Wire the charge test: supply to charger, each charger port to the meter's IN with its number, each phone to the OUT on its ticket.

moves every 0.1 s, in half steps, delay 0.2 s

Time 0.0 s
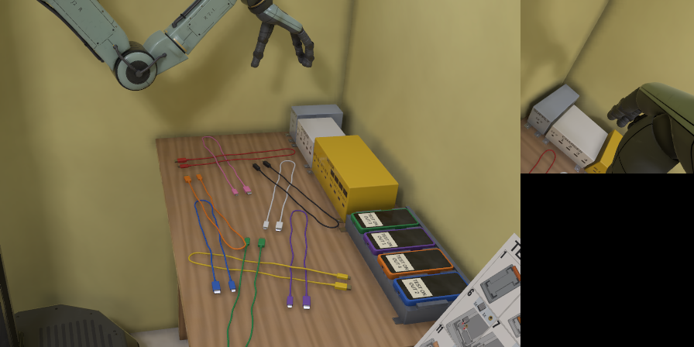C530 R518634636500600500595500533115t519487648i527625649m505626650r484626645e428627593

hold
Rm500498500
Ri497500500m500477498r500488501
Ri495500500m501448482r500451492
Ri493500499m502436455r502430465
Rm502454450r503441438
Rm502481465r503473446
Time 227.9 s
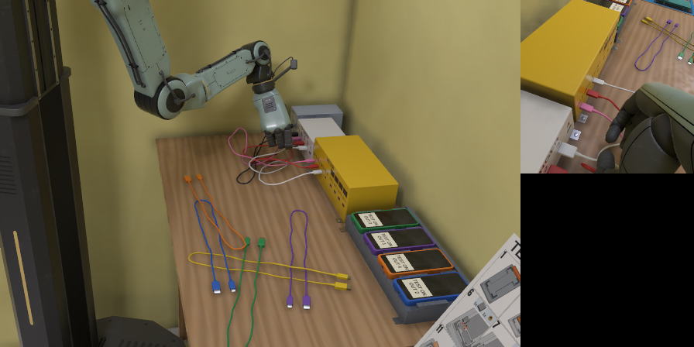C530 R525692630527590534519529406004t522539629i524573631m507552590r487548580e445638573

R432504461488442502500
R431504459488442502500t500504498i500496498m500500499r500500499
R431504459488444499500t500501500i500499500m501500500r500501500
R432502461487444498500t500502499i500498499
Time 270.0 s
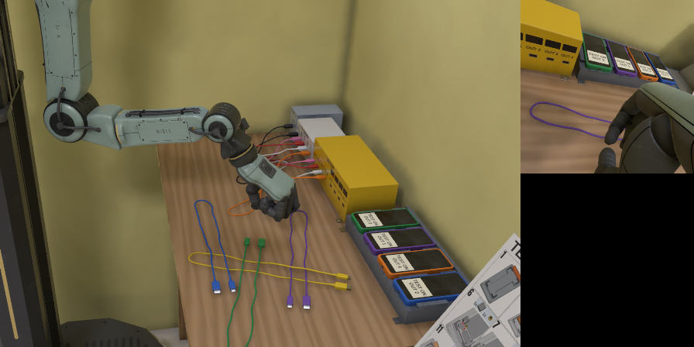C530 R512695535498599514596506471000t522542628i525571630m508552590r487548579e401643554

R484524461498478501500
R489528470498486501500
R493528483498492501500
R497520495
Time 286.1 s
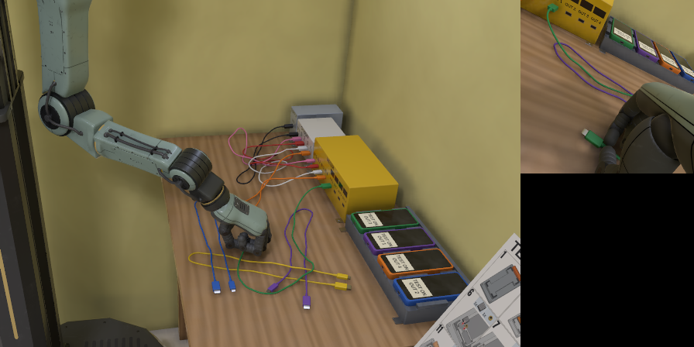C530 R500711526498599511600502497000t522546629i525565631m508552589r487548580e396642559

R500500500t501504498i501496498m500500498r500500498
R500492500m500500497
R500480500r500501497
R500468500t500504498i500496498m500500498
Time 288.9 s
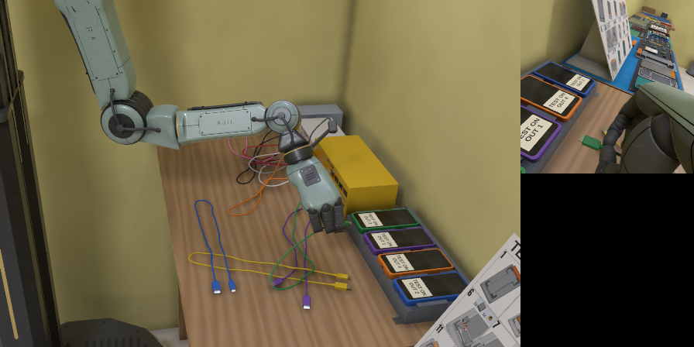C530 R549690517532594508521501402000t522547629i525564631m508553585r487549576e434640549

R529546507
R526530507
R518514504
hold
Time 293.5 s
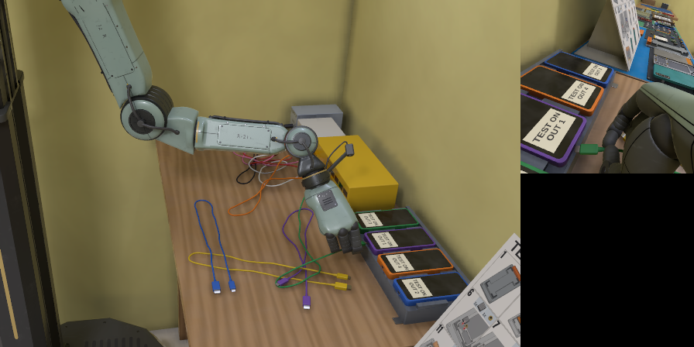C530 R559701518536593511520503402000t518549628i525563631m508554576r487552568e443637549

R501502502509504500500
R497502499516510501500
R492502497521514500500
R489502497525516500500t507518490i504482488r500500499
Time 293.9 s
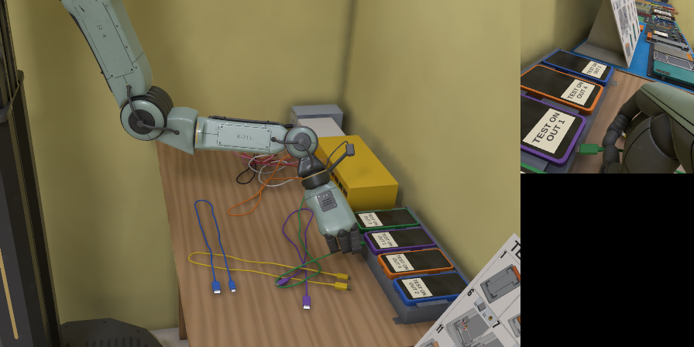C530 R559701518536592514518508402000t519549628i525563631m508554576r487552568e443638548

R490504494525518500500t506514493i503486491m500501499r500501499
R493502495522516500500t505510495i502490494m500501498r500501498
R496502497520514499500t505509495m500500499r500500499
R499502498515510499500
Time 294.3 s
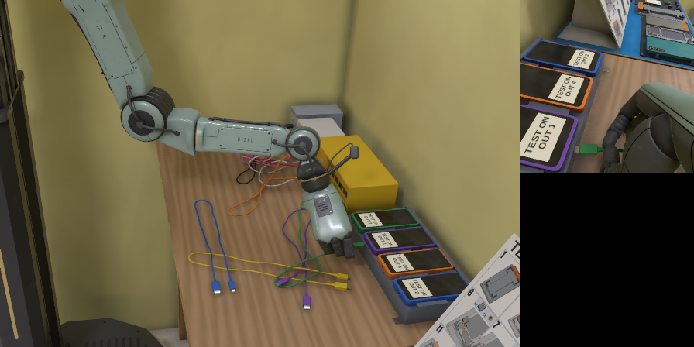C530 R557701518539588526506526404000t518549628i525563632m508554575r486552567e444637546

R499502498511508499500m500500501r500500501
R500500500506504499500m500500501
hold
hold
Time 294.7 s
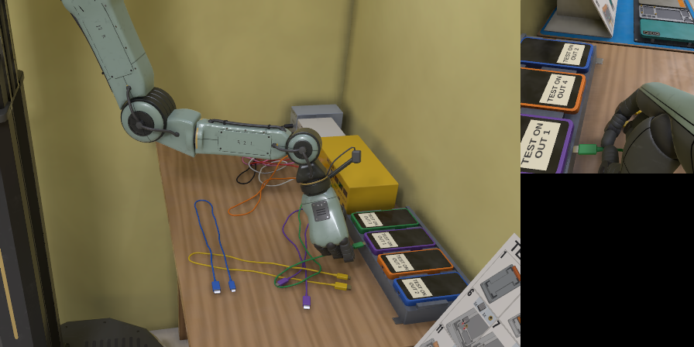C530 R557702518542585532499536407000t519549629i527563632m508554575r486552567e444637545

hold
R500500504498510501500
R501500506496518502500
R503500505496512502500
R504500503498504501500
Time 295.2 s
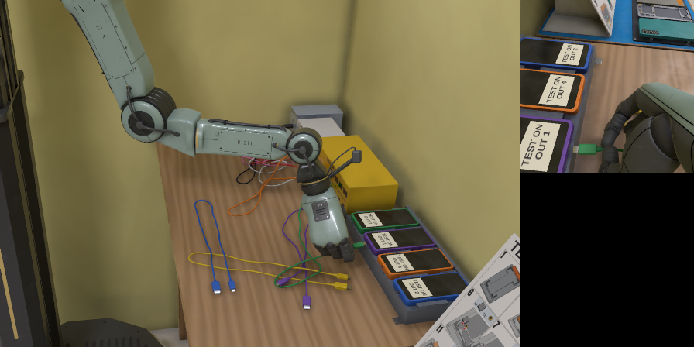C530 R557702518544585530494536407000t519549629i527563632m508554575r486552567e445637546

R504500500
R504500500
R507500501
R511498503
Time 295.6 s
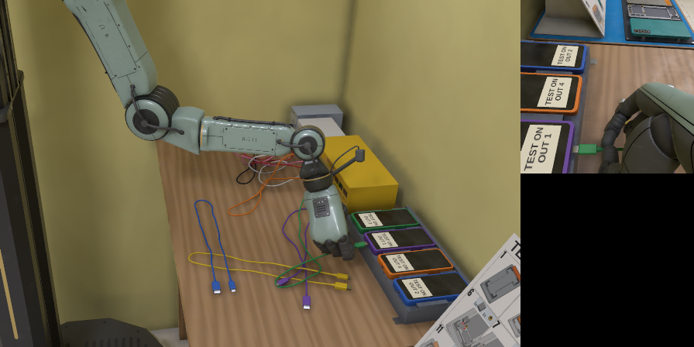C530 R558702519544586527490534407000t519549629i527563632m508554575r486552567e447636546

Rt504511494i500489493
Rt505513493i501488492
Rt504515492i500486491
Rt504516490i499485489
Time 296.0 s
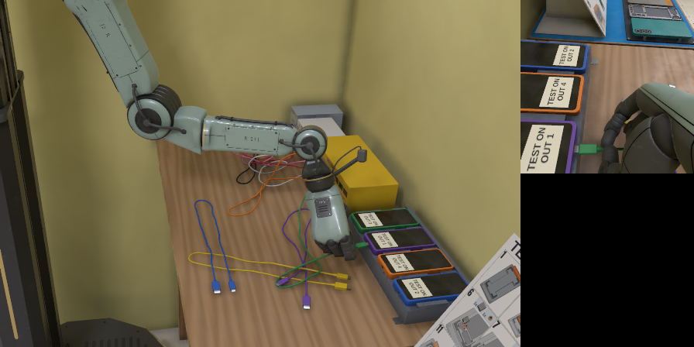C530 R558702519544586527490534407000t520549629i528563631m508554575r486552567e448636546

Rt507518489i504482487
Rt507519488i504481486
R504498500500500504500t508520487i505480485
R507496501501498511500
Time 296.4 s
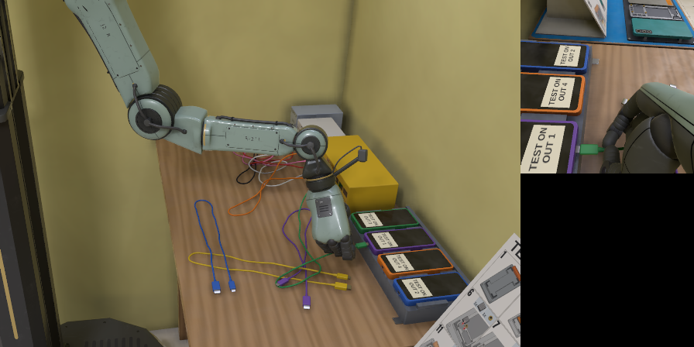C530 R559702519544586527490534407000t518549628i525563632m508554575r486552567e448636546

R509494504501498515500
R511492503502498517500
R514492504503498514500
R519494506
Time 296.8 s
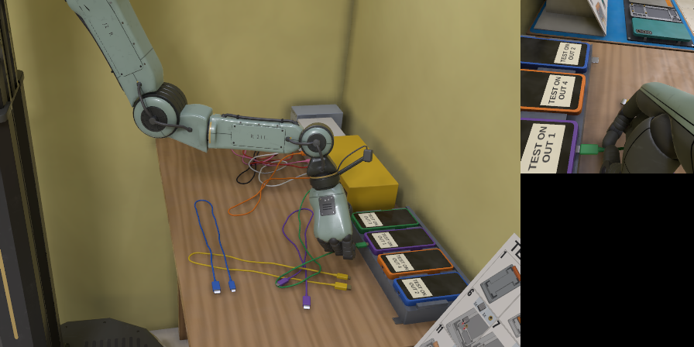C530 R559701519538588528488534407000t518550628i525563632m508554575r486552567e452634545

R524496508
R529494507
R529494507t508520488
R523498506
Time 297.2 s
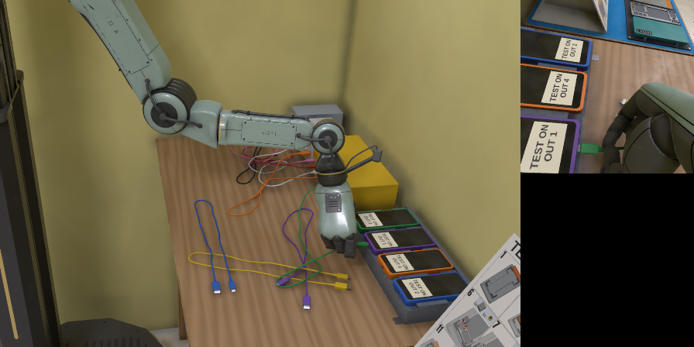C530 R560700519532590529487535407000t518550628i525563632m508554575r486552567e458631545

R518498504
R508500503
R503500501
hold
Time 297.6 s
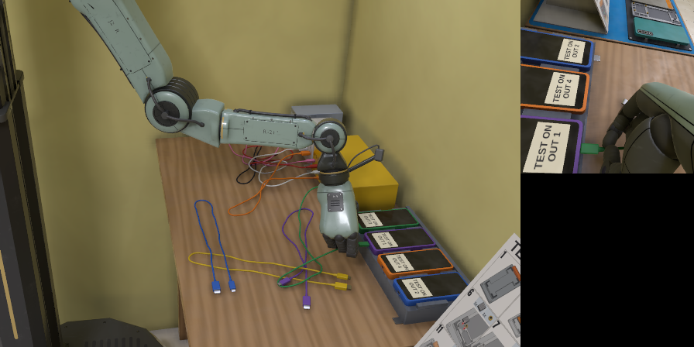C530 R560700520532590529487535407000t518550628i525563632m508554575r486552567e458631545

R504500503
hold
hold
Rt507517489i504482487m500500501r500499501
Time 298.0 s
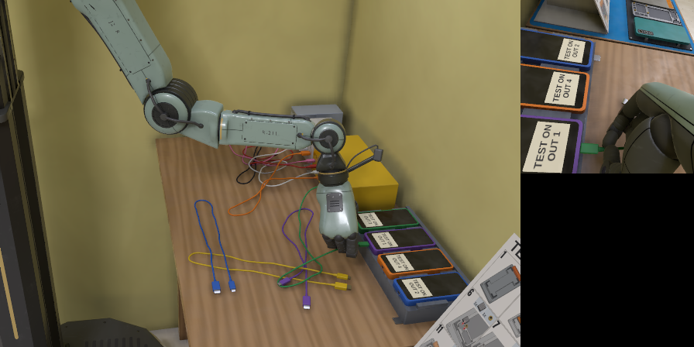C530 R560700520532590529487535407000t518550629i525563632m508554575r486552567e457631545

Rt506507495i502493493m500499506r500498505
Rt505495499i500505497m500497510r500498508
Rt504490501i499509499m500499509r500497511
Rt504489501i498510500m499500508
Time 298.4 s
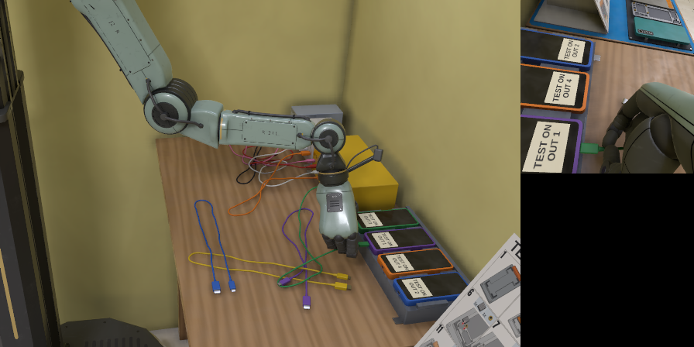C530 R560700520532590529487535407000t518549627i525564630m508553581r487550572e457631545

Rt503492502i499506501
Rt501498500
Ri500499500m500500501
R497500499
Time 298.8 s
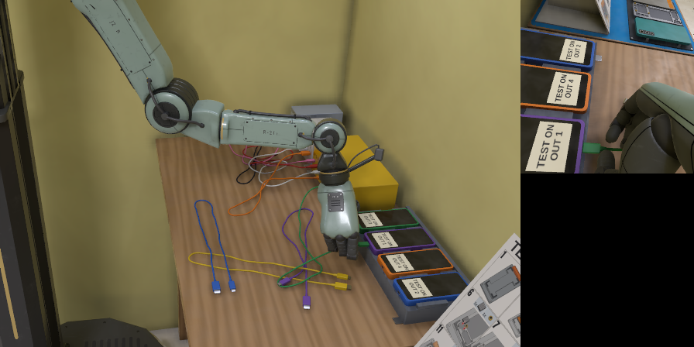C530 R561700520532590529487535407005t523539629i524573630m508552589r487548580e457631545

hold
R497492495499500498500
R493474488499502494500
R477462478496504493500
R455460470488504495500
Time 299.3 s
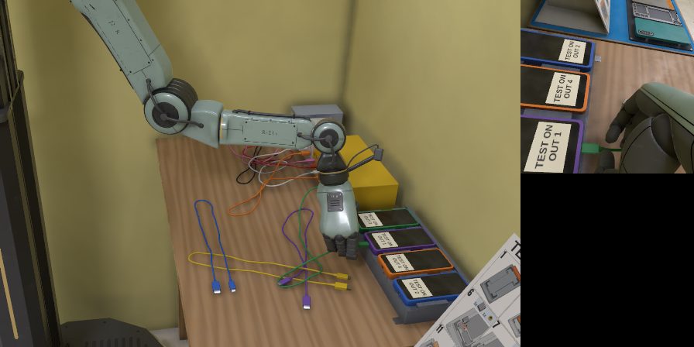C530 R560699519533590529487534407004t523540628i524573630m508552589r487548580e455632545

R439472466481504503500
R436492468474504516500
R442504472474502523500
R451508476475502522500
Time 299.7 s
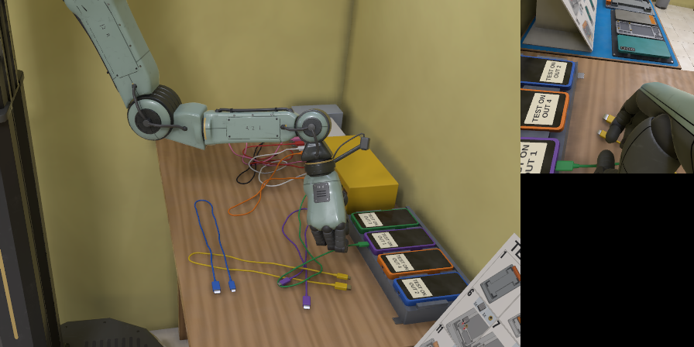C530 R549692512534592518484525404004t523540628i524573630m508552589r487548580e445637546

R461506482480502517500
R471504488486502512500t500504499i501497499m500500499r500500499
R483502493493502508500t499501500i500499500m500500501r500500501
R492502497t500502499i500498499m500501500r500501500
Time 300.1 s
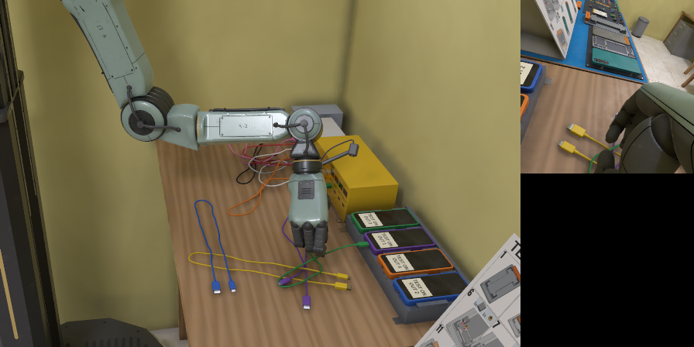C530 R539693507521598503481507402004t523540628i524573630m508552589r487548580e443637547

R500502500498500501500t501506497i501494497m500500497r500501497
Rt500499500i500499500m500500501r500500499
R500500500t500503499i500497499m500500499r500500499
Rt499497502i499503502m500500502r500499502 B504500500
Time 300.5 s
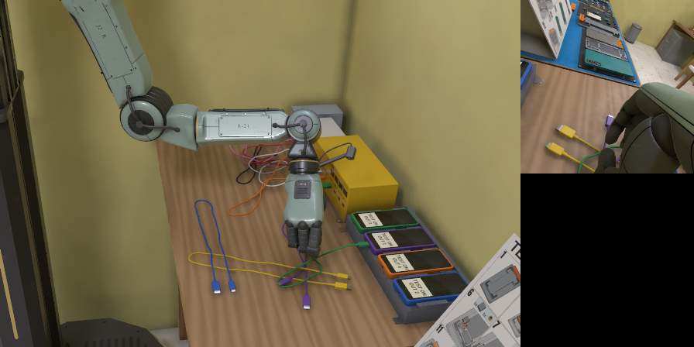C530 R537694506518598500480503402000t523543627i525570629m508553588r487549579e443637547

B515500501
B528500502
Rt500499501 B535500502
B531500502
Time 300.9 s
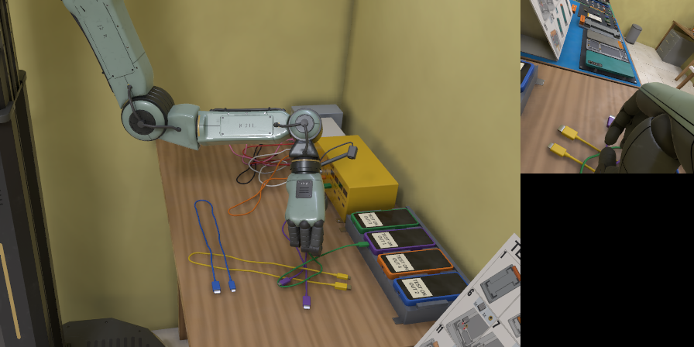C530 R539693506518598500480503402000t522543628i524570630m508552589r487548579e446638548

B519500502
hold
hold
hold
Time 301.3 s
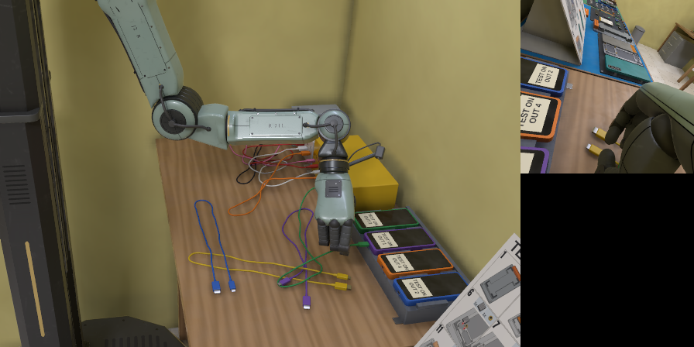C530 R554695510517599499481503402001t522542629i524571630m508552590r487548580e459637551

hold
hold
hold
hold
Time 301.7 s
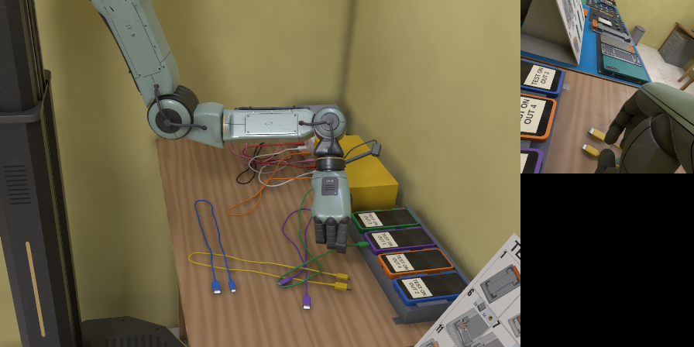C530 R552694510518598500481503402001t522542629i524571630m508552590r487548580e458637551

hold
hold
hold
R490506494494502505500
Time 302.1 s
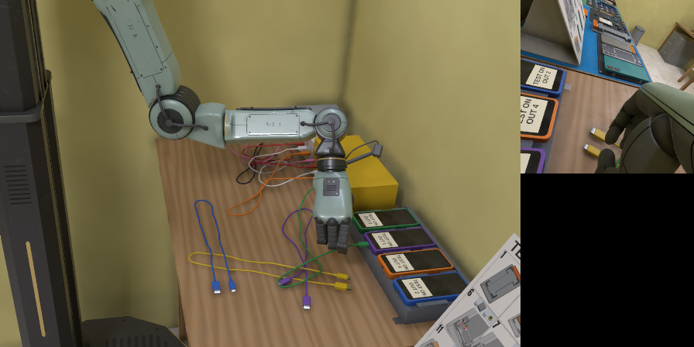C530 R552693509518598500481503402001t522542629i524571630m508552590r487548580e458637551

R476512488488502511500
R474526489488502511500
R477538492489504510500
R488540495
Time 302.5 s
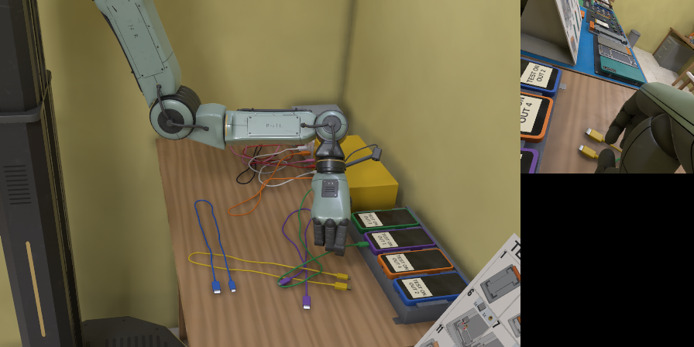C530 R550695508514599495480498402001t522542629i524571630m508552590r487548580e458638551

R499530498
R500514500
hold
R498500501
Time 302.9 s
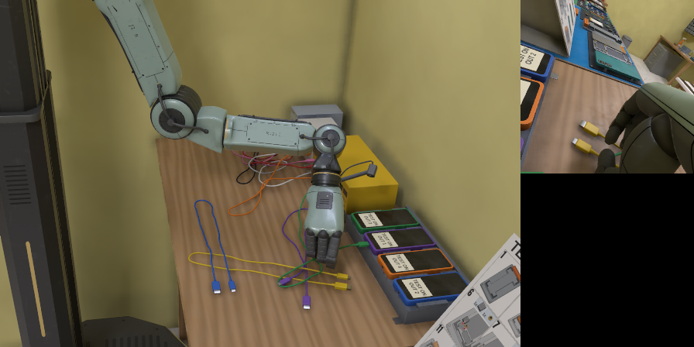C530 R547703507509599490478492403001t522542629i524571630m508552590r487548580e459637551

hold
R502502499
R504510495
R506522490
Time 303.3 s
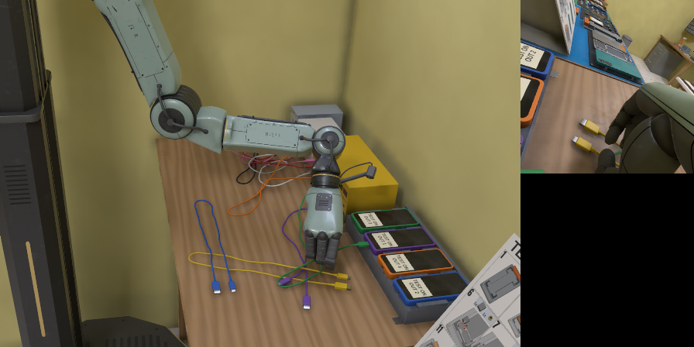C530 R546703507509599490478493403001t522542629i524571630m508552590r487548580e459637551

R506528490
R505528493
R503522496
R499516498
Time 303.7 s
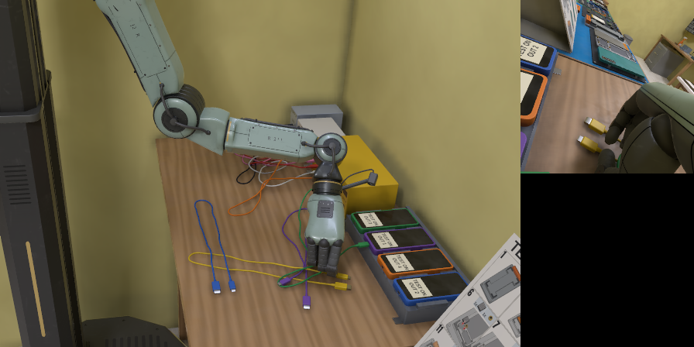C530 R548708505509599490478493403001t522542629i524571630m508552590r487548580e461636550

hold
hold
R500504500t499502500i500499501
Rt499505500i500496501
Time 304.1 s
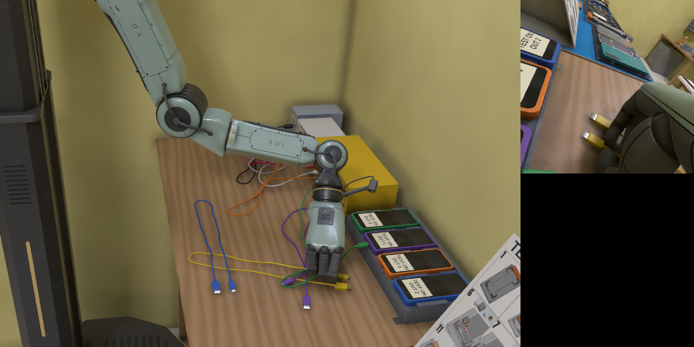C530 R548711505509599490478493403001t523542629i524571630m508552590r487548580e462636550

Rt500505500i501495500
Rt500504500i501495500
R499504498t501503499i501496498
Rt501511494i502489493m500500497r500501497
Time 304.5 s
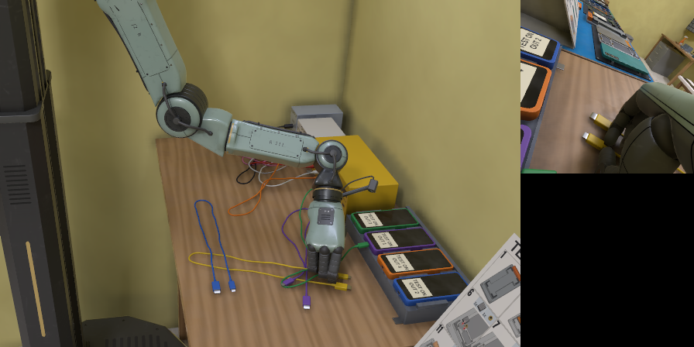C530 R548711505509599490478493403000t522544629i524568631m508552589r487548580e462636550

Rt502518489i503482488m500500496r500500496
Rt502519489i503483489
R500500500m500500496r500500497
R500492500m500500496r500500497
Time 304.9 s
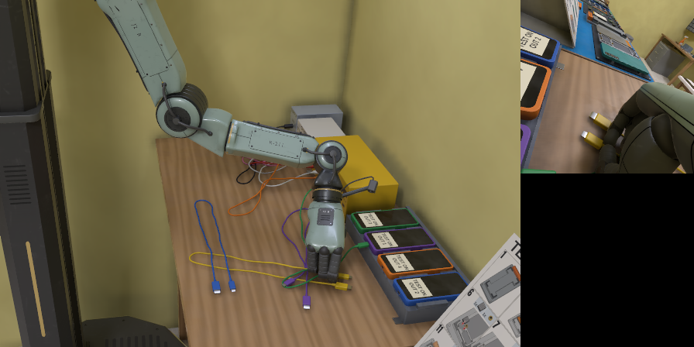C530 R548711505509599490478493403000t523547628i526564629m508552586r487548576e462636550

R500480500i503482489m500500496r500500497
R500468500t502519488m500500496r500501497
R500460500m500500496r500501497
R500466500
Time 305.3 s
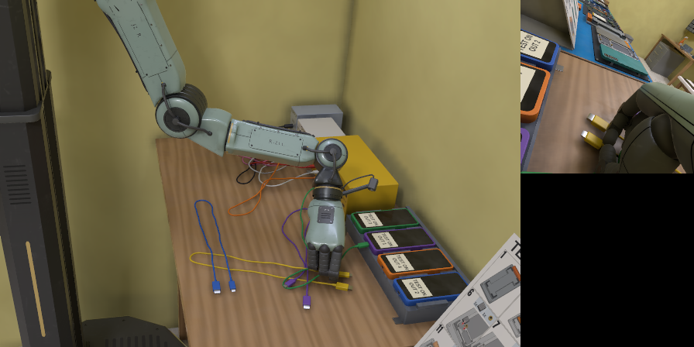C530 R548709504509599490478493403000t523547628i526564630m508552582r487548573e461636550

R500476500t503520488i504481488m500501497r500501497
R500488500
R500496500
Rt503521487i504481487m500501499r500502499
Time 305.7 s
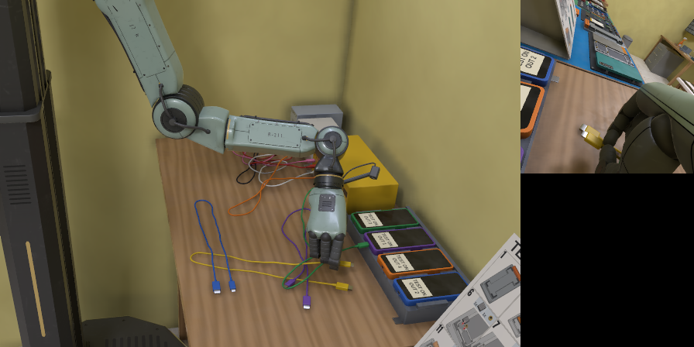C530 R548702504509599490478493403000t523547629i525564631m508553578r487550570e460637551

hold
hold
R502508499
R502518499
R500526500
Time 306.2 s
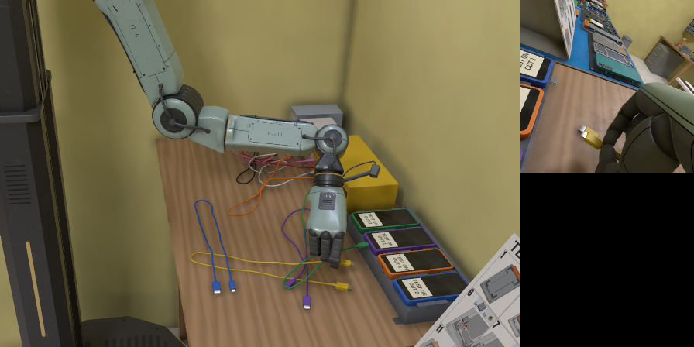C530 R548701505509599490478493403000t523547629i525564631m508554576r486552568e460637551

R498528501
R500528500
R500524500
R500518500500502500500
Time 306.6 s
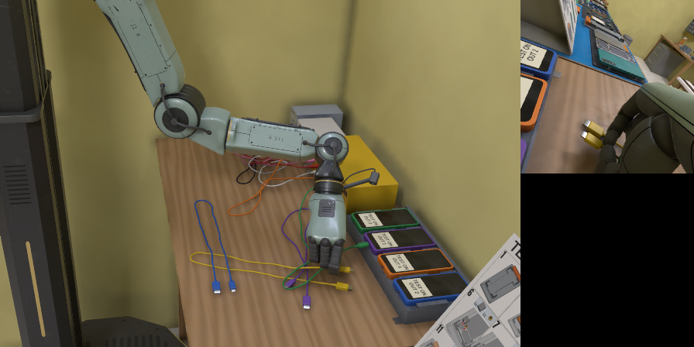C530 R548707504509599490478493403000t523547629i525564631m508554576r487552568e461636550

R498512501
R500506500t502513491i503488491m500499503r500499502
Rt501498497i500503497m500498509r500499506
Rt500487499i498514499m500498511r500496509
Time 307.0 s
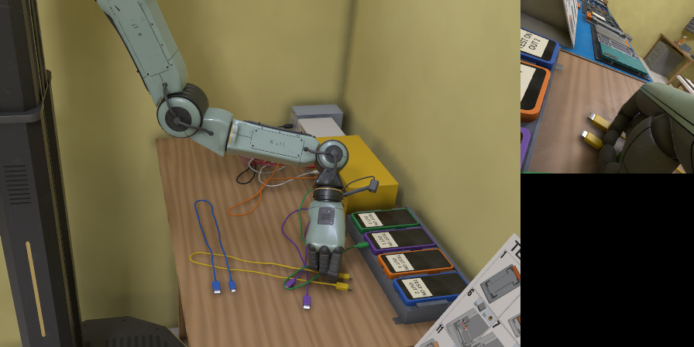C530 R548711504509599490478492403000t522548629i525564631m508554576r486552568e462636550

R500502500t500485501i498516500m500500505r500497508
Rt499485502m500500503r500499506
Rt499489502i499504501m500500503
Rt500491502i500501501m500500504r500500502
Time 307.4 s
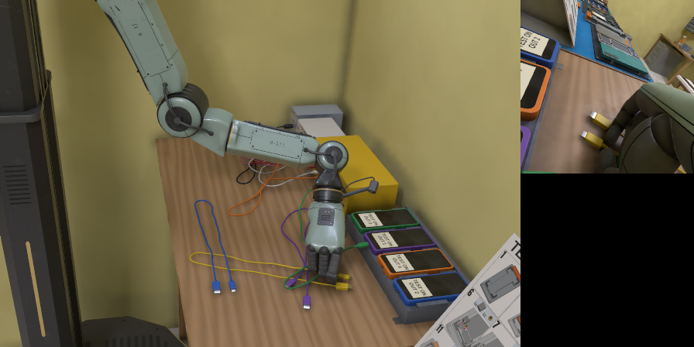C530 R548711504509599490478492403009t522537627i523578630m508552586r487548577e462636550

Rt500494501
hold
R501502502t500497500
R499498503
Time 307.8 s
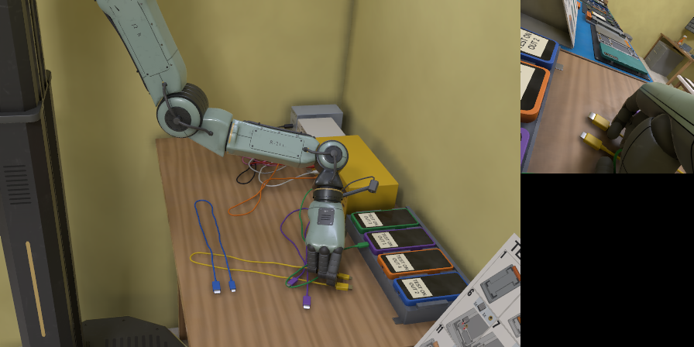C530 R548711504509599490478493403016t522531628i523580631m508552589r487548580e462636550

R499492503t501499501
R499486503t501501501
R497480504t501502501
R496476505t500502501i500499500
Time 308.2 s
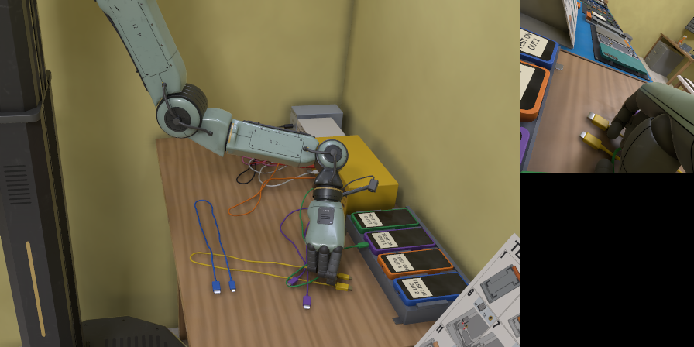C530 R548710505509599490478493403018t522529628i523580631m508552590r487548580e462636550

R496476505t500502501
R496480505t500502500
R496482505
R497486504t500502499
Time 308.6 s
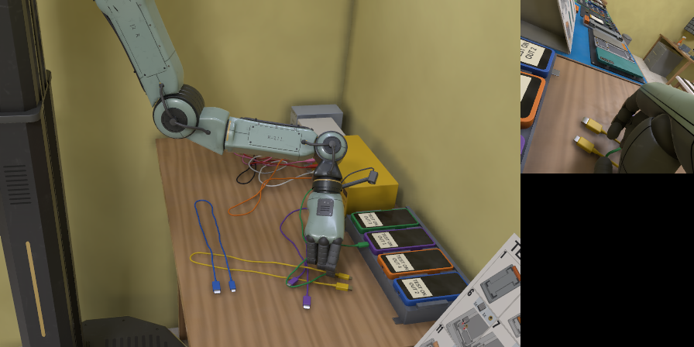C530 R547705506509599490478493403015t523532629i523579631m508552590r487548580e459637551

R497490504t499501499
hold
hold
hold
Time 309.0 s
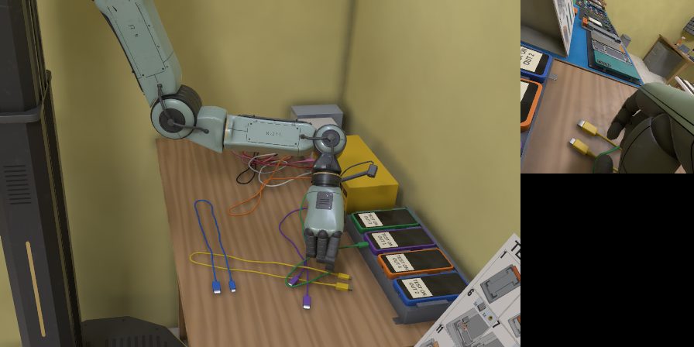C530 R546702506509599490478492403013t523534628i523579631m508552590r487548580e459637551

hold
Rt500500501
hold
hold
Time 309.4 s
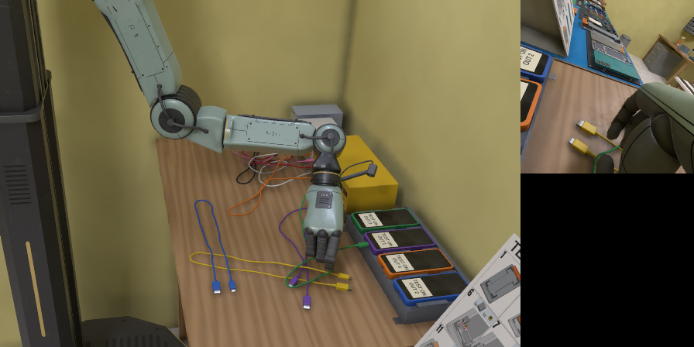C530 R546702506509599490478492403013t522534628i523579631m508552590r487548580e459637551

hold
Rt500501500i500499500
R502502499t500504500i500495500
R502502499500502500500t500505500
R502502499502506499500i501495500
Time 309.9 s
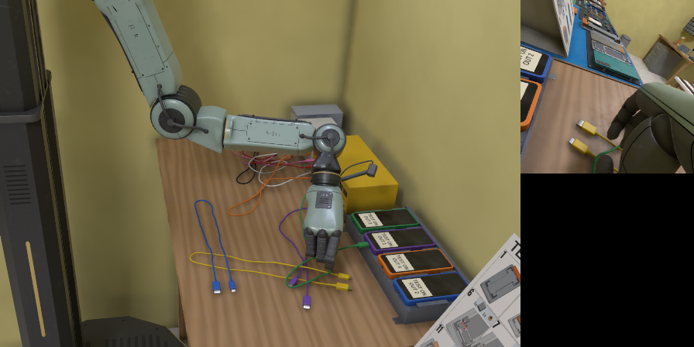C530 R546702506509599490478492403012t522534629i523578631m508552590r487548580e459637551

R504506498504510500500
R505512497506512499500
R506520495508518498500t500501500
R506526495510524497500
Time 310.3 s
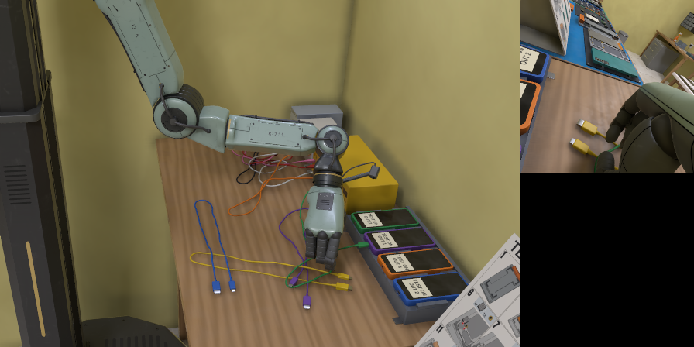C530 R547703506509599491473494404005t522539629i524573631m508552590r487548580e461636551

R507526496507520496500t500497499i500499499
R505524497505514497500t500501498i500496498m500500499r500500499
R502518499t500501500i499500500m499500500r500501500
R502512499502502499500t500501500i500499500m499500500
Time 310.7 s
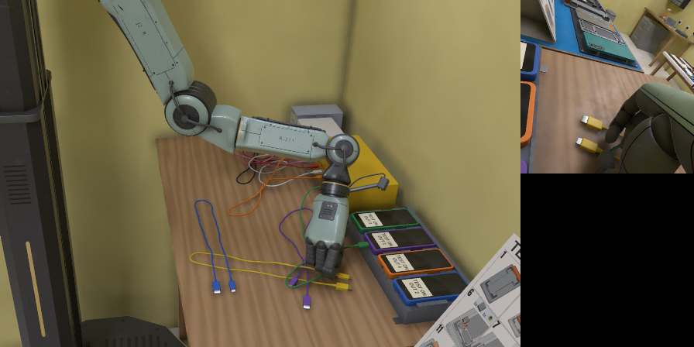C530 R548708505510599496459500409004t522539629i524573631m508552590r487548580e467634549

R500508500t501505498i501495498m500500497r500500497
Rt500501500i500501500m501500500r500499500
Rt500500501
Rt500499502i500501502m500500502r500500502
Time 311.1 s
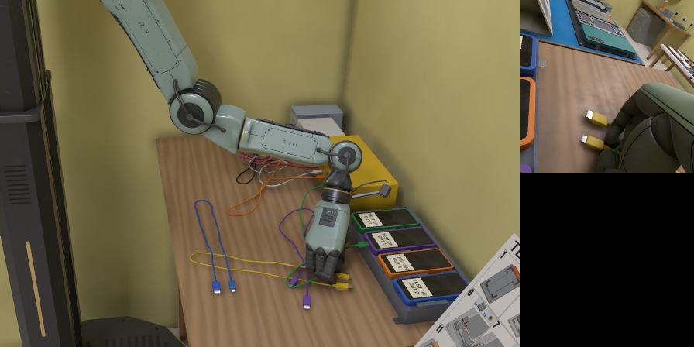C530 R549711505511599497456502410002t522540628i524570630m507552588r487549579e470632548

Rt500503501i500497502
Rt500504501
Rt500505500i500495500
Rt500505500i501495500
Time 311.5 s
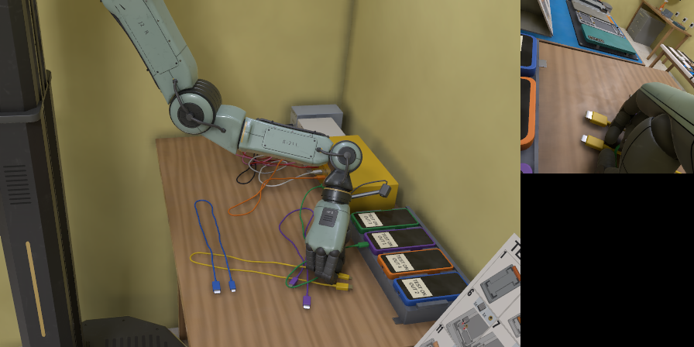C530 R549711505511599497456502410000t523542629i525570631m508552589r487548580e469632548

Rt500500499i500499500
Rt501507496i502492496m500500499r500500498
Rt502515491i503486491m500500496r500500496
R500500500t502516491i503485491
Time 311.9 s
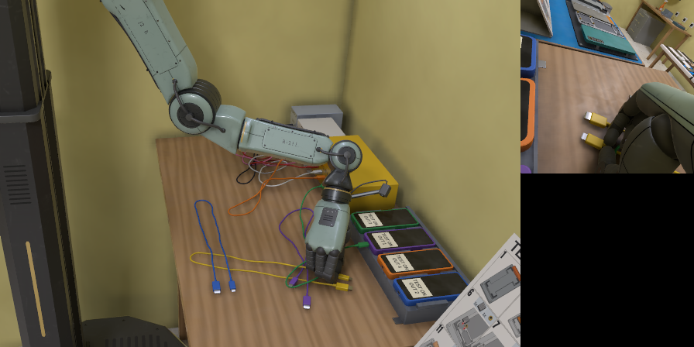C530 R548711505511599497456502410000t522546629i525566631m508552589r487548580e469633548

R500490500m500500496r500500496
R500480500t502516491i503485491m500500496r500500497
R500468500t502517490i503484490m500500496r500500497
R500460500t503518490m500500496r500501497
